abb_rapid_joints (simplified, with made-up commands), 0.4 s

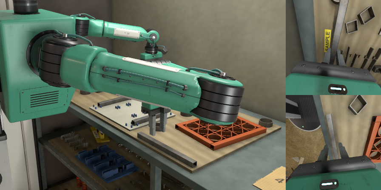R joints 79 57 -93 134 -102 85 -20, 402 -215 937, 0 0 -100, 99 14 0, 36. L joints 88 38 -99 60 -86 81 -65, 752 361 942, 0 0 -100, -100 -5 0, 19. Torso joints 663. Base. Camera -190 -1064 1422, 50 80 -33, 85 -53 1
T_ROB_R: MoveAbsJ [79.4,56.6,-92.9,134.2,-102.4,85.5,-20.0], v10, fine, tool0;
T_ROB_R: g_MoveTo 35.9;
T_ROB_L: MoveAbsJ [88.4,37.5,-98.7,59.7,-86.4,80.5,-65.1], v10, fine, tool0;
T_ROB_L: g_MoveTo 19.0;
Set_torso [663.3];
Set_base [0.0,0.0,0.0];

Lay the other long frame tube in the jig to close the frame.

T_ROB_R: MoveAbsJ [76.8,61.8,-94.1,132.1,-105.2,82.5,-26.7], v150, fine, tool0;
T_ROB_L: MoveAbsJ [90.3,39.9,-98.8,76.7,-88.2,81.2,-49.2], v300, fine, tool0;
T_ROB_L: g_MoveTo 0.0;
Set_base [-0.1,0.0,0.0];
